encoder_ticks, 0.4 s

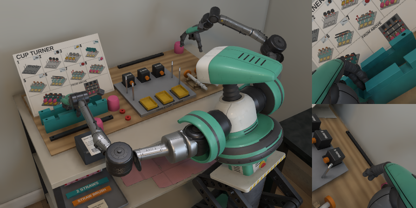R joints 139 66 -90 103 -87 81 -154, 566 -265 192, 1 0 -100, 98 22 1, 95, tips 14 -8 124, 24 102 125, 7 102 126, -10 40 66, -21 40 59. L joints 108 73 -78 88 86 -52 4, 667 391 69, 20 -4 -98, -96 20 -21, 27, tips 15 -26 124, 24 -68 125, 6 -67 125, -10 -40 66, -21 -39 60. Torso joints 111. Base. Camera -501 979 1064, 58 -54 -61, -69 -73 -1
3632,2799,1022,3217,1054,2966,298,95,14,-8,124,24,102,125,7,102,126,-10,40,66,-21,40,59,3276,2878,1158,3054,3032,1451,2095,27,15,-26,124,24,-68,125,6,-67,125,-10,-40,66,-21,-39,60,111,0,0,2048

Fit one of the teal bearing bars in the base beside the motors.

3632,2798,1022,3217,1054,2966,298,95,15,-8,124,24,102,126,7,102,126,-10,40,66,-21,40,59,3262,2882,1155,3058,3028,1467,2096,16,15,-31,124,24,-61,125,7,-64,126,-10,-40,65,-21,-39,60,111,0,0,2048
